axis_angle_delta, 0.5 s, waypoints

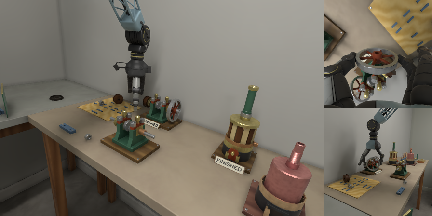R 790 -37 975, 0 0 -100, 85 52 0, 102, tips 0 -66 176, 30 106 171, 0 59 178, -30 96 175. Base. Camera 68 -464 1253, 87 35 -36, 40 -91 9

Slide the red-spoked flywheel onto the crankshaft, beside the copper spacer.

position: -4.9 -6.6 7.6; rotation: 0.03 0.33 -0.94 10.2; gripper: 8.7; thumb: 0.0 3.6 -0.3; index: 0.0 -0.5 0.3; middle: 0.0 -5.4 -1.2; ring: 0.0 -0.2 0.1
base: 0.0 0.0 0.0
